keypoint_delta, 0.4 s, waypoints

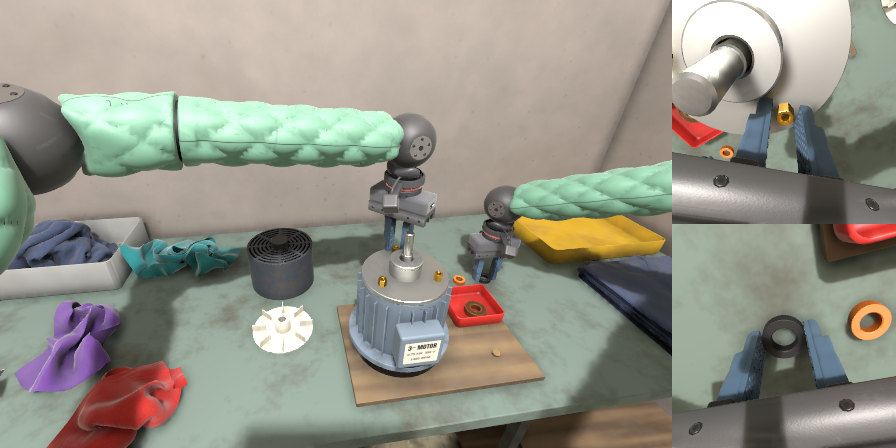R 389 552 677, 0 100 0, -99 0 -13, 35. L 117 361 530, 0 100 0, -80 0 60, 21. Camera 567, 0 50 86, 100 0 0

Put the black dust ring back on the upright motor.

R500501500467499496535499506 L499500500494500465508501535
